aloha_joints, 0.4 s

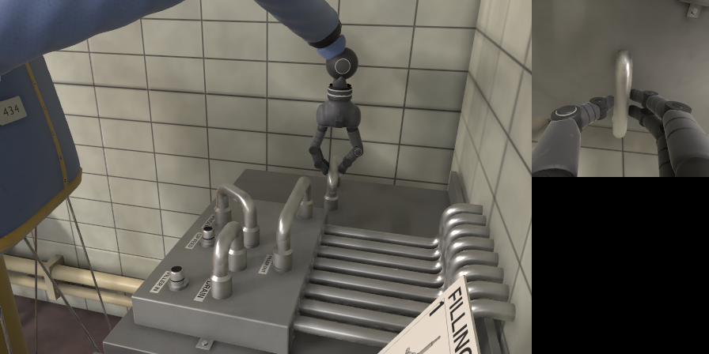R joints 114 -14 -123 73 -59 33 5, 785 293 88, 0 0 -100, -99 11 0, 20, tips 0 -20 177, 15 22 178, -15 22 178. Torso joints 641. Camera 696 -840 550, -7 91 -40, 100 8 0
[1.991, -0.241, -2.140, 1.268, -1.026, 0.577, 0.092, 0.13, 0.000, -0.020, 0.177, 0.015, 0.022, 0.178, -0.015, 0.022, 0.178, 0.641]

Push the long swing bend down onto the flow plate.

[1.993, -0.238, -2.138, 1.274, -1.027, 0.576, 0.093, 0.02, 0.000, 0.011, 0.160, 0.015, -0.002, 0.168, -0.015, -0.003, 0.168, 0.641]
